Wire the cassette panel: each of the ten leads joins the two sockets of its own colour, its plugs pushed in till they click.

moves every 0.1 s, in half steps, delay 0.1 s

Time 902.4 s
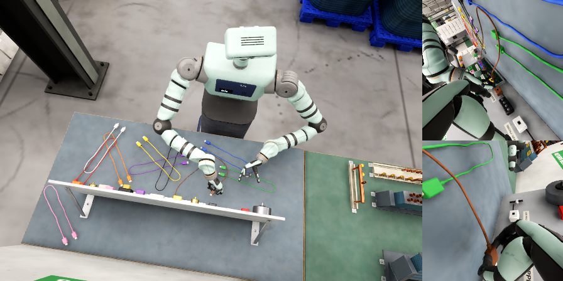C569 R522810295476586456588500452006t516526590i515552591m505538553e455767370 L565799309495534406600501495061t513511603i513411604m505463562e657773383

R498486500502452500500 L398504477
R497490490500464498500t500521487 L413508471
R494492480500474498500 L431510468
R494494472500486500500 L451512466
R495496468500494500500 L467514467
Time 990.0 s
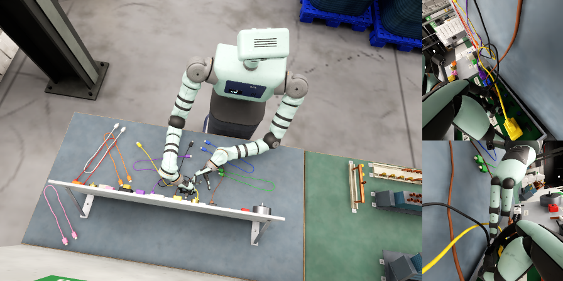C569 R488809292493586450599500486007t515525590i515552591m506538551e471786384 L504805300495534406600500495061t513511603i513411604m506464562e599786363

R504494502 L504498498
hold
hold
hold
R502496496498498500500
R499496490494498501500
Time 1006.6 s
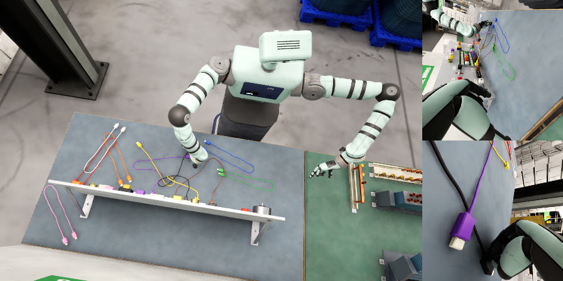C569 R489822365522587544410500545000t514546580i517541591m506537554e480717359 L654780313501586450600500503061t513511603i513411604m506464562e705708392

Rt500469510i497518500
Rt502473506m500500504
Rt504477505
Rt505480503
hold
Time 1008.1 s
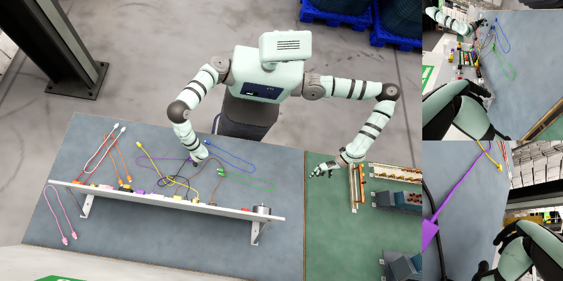C569 R489815365522587544410500545022t516515590i514562591m506537562e479710361 L654780313501586450600500503061t513511603i513411604m506464562e705708392

hold
hold
R504496504500494500500
R511494507500486500500
R521494512500474500500
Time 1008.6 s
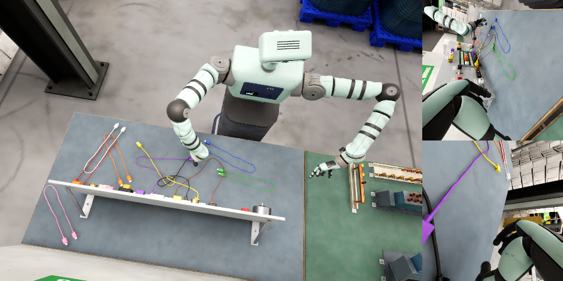C569 R490813366521587545409500542020t514517591i514562591m506537562e481708360 L654780313502586450600500503061t513511603i513411604m506464562e705708392

R532492517500462500500e546490478
R538490519500454500500e570478472
R540490521500450500500e588476470
R539490515502448500500e594484474
R537492507502448500500e587486481
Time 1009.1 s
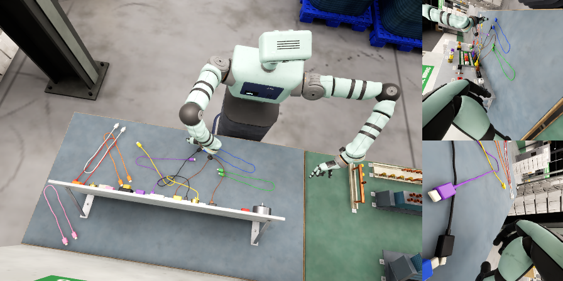C569 R498812370504587549400500507020t514517591i514562591m506537562e495704355 L654780313502586450600500503061t513511603i513411604m506464562e705708392

R532494495500448498500e581490489
R527496486500448498500e574492494
R524496476500448500500
R524498470498448500500
R523498466498448500500
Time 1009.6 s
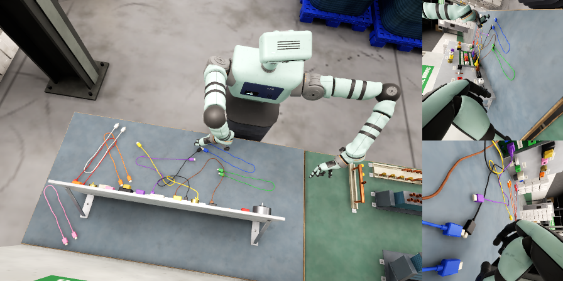C569 R506811367479586546410500457020t514517591i514562591m506537562e517701352 L654780313501586450600500503061t513511603i513411604m506464562e705708392

R523500464500448500500
R521500468500448498500
R516502475498450498500e496510496
R511508485498452500500e471528490
R505512494500458500500e459534489
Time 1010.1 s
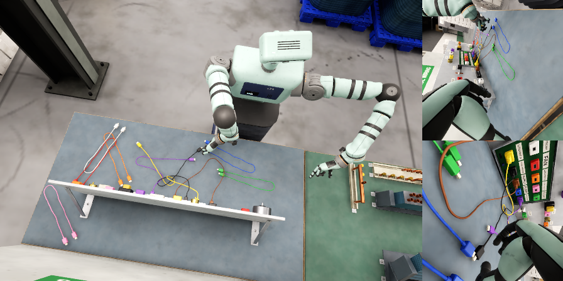C569 R512811357460587530441500419020t514517591i514562591m506537562e524702352 L654780313501586450600500503061t513511603i513411604m506464562e705708392

R502510500500470498500e465528493
R500506502498482498500e478522496
R498502502498490500500
hold
hold
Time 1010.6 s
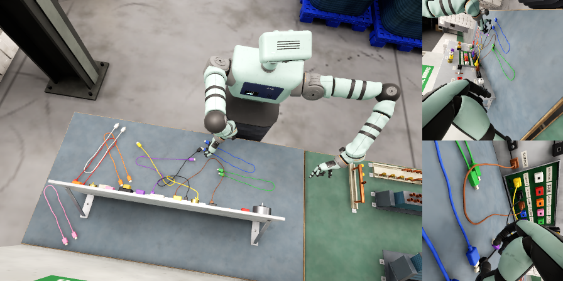C569 R512814355454587518464500407020t514517591i514562591m506537562e517709350 L654780313501586450600500503061t513511603i513411604m506464562e705708392

hold
R498498502
hold
R504504500500502500500e496510498
R514516495500506500500e488528495
R520528494500506500500e483546493
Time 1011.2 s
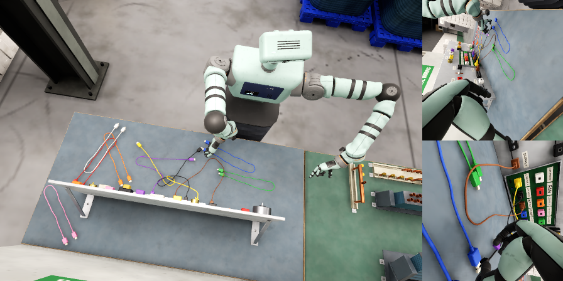C569 R513815355454587519463500407020t514517591i514562591m506537562e517710350 L654780313501586450600500503061t513511603i513411604m506464562e705708392

R516536495500504500500e479554494
R504532500e470550497
R489520507e460542501
R477508512e454526504
R475502514500500498500e458514506
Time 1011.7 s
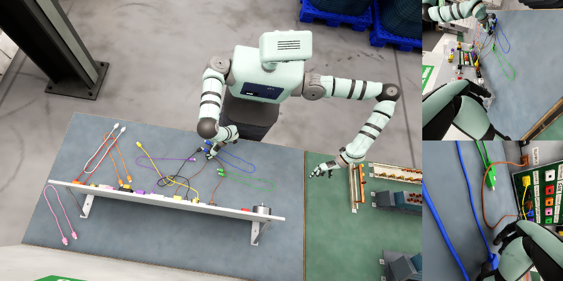C569 R515823355454586520460500408020t514517591i514562591m506537562e509722349 L654780313501586450600500503061t513511603i513411604m506464562e705708392

R483500510e472508504
R493498507
hold
Rt500501500
hold
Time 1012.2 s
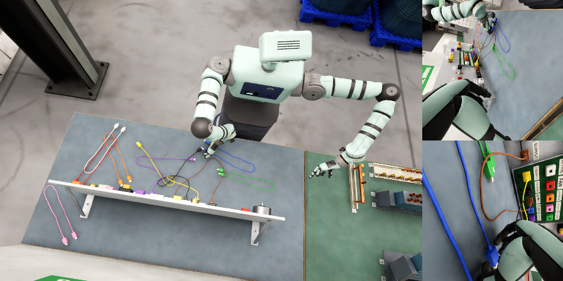C569 R512823356454587520460500408020t514517591i514562591m506537562e503724350 L654780313501586450600500503061t513511603i513411604m506464562e705708392

hold
hold
R498498500t500499500
hold
R498498500
hold
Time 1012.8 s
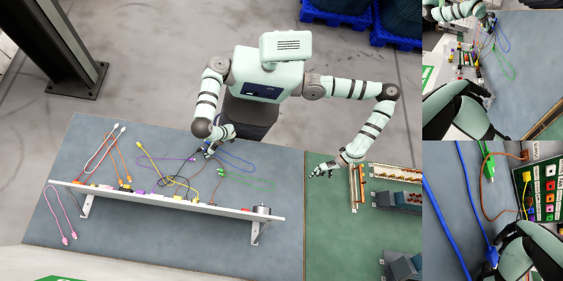C569 R512823356454587520460500408020t513517591i514562591m506537562e503724350 L654780313501586450600500503061t513511603i513411604m506464562e705708392

hold
R498498502500504500500t501503500i500498501e492508503
R498500502500506500500t500504499i500497499e486510503
Rt501510497i501491497m500500497e492510503
R498500504t501514496i502487495
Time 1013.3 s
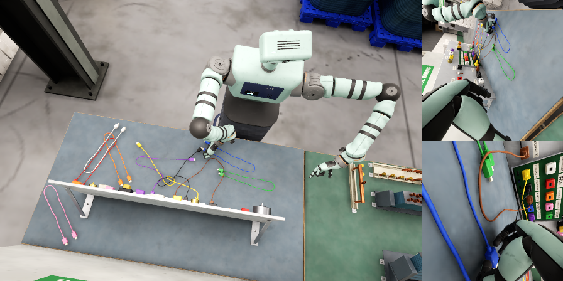C569 R512823356455587521458500409016t514520590i514560591m506537562e502725350 L654780313501586450600500503061t513511603i513411604m506464562e705708392

Rt501512496i502489496
Rt501507498i501494499m500500497
Rt501505499i501496500
Ri501495499m500500497
Rt501507497i501492497m500500497
